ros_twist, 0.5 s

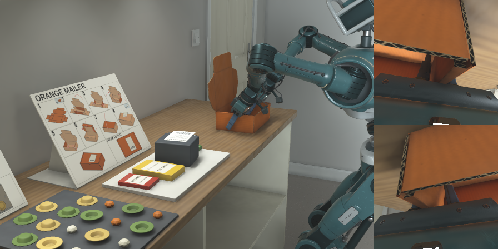R 501 -109 27, 51 1 -86, -1 100 1, 33. L 506 123 23, 50 0 -87, 0 100 0, 22. Base. Camera -133 1888 548, 41 -87 -27, -90 -43 0

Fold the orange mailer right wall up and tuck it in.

right_twist: {linear: {x: 0.000, y: 0.001, z: -0.002}, angular: {x: 0.00, y: 0.00, z: 0.00}}
right_gripper: {position: 0.001}
left_twist: {linear: {x: 0.000, y: 0.000, z: 0.000}, angular: {x: 0.00, y: 0.00, z: 0.00}}
left_gripper: {position: 0.022}
cmd_vel: {linear: {x: 0.000, y: 0.000}, angular: {z: 0.000}}
